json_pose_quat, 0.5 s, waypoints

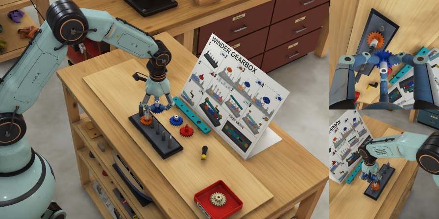R 492 -136 101, 0 0 -100, 99 -14 0, 25, tips 0 -21 132, 18 9 132, -18 10 132. Base. Camera -288 -1022 1222, 49 53 -69, 75 -66 2
{"arm": {"position": [0.492, -0.136, 0.101], "rotation": [0.001, -0.756, -0.655, -0.002], "gripper": 0.025, "thumb": [0.000, -0.021, 0.132], "index": [0.018, 0.009, 0.132], "middle": [-0.018, 0.010, 0.132]}, "base": [0.000, 0.000, 0.000]}

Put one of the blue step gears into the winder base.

{"arm": {"position": [0.453, -0.152, 0.106], "rotation": [0.004, -0.753, -0.658, 0.001], "gripper": 0.009, "thumb": [0.000, -0.018, 0.130], "index": [0.013, 0.007, 0.129], "middle": [-0.013, 0.006, 0.129]}}
